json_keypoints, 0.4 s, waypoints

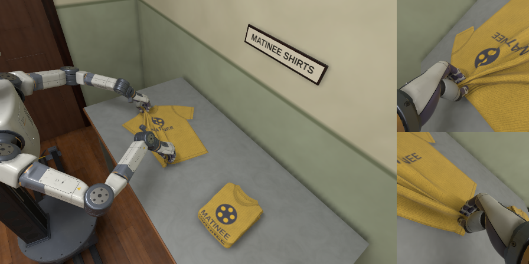R 661 -193 33, 0 0 -100, 100 0 0, 2, tips 16 40 123, 21 59 125, 4 56 125, -12 54 121, -28 55 109. L 662 195 35, 0 -1 -100, -100 -1 0, 4, tips 17 -40 122, 21 -59 125, 4 -59 124, -13 -56 122, -28 -57 109. Base. Camera 391 -936 1026, 36 60 -71, 89 -44 8
{"right": {"points": [661.0, -193.1, 153.5, 650.0, -192.6, 33.5, 672.2, -192.6, 33.5], "thumb": [16.0, 40.4, 122.5], "index": [21.2, 58.8, 124.8], "middle": [4.3, 56.4, 124.8], "ring": [-12.2, 53.6, 121.4], "little": [-28.0, 55.5, 109.0]}, "left": {"points": [662.4, 196.4, 154.9, 650.4, 195.4, 34.9, 674.2, 195.5, 34.8], "thumb": [16.5, -40.1, 122.3], "index": [20.9, -59.3, 124.7], "middle": [4.0, -58.6, 124.4], "ring": [-12.6, -55.7, 121.7], "little": [-27.9, -56.6, 109.1]}, "base": [0.0, 0.0, 0.000]}

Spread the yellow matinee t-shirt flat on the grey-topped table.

{"right": {"points": [665.5, -194.5, 185.9, 655.8, -194.0, 65.9, 675.8, -193.9, 66.0], "thumb": [16.3, 48.2, 119.8], "index": [20.5, 53.6, 123.2], "middle": [4.4, 53.4, 123.6], "ring": [-12.2, 54.1, 121.6], "little": [-28.0, 56.1, 109.0]}, "left": {"points": [667.8, 197.8, 186.3, 657.6, 196.9, 66.4, 677.6, 197.0, 66.3], "thumb": [16.4, -47.4, 119.7], "index": [20.6, -53.3, 122.7], "middle": [4.1, -56.5, 123.5], "ring": [-12.5, -55.0, 121.5], "little": [-27.9, -57.2, 109.1]}, "base": [0.0, 0.1, 0.000]}
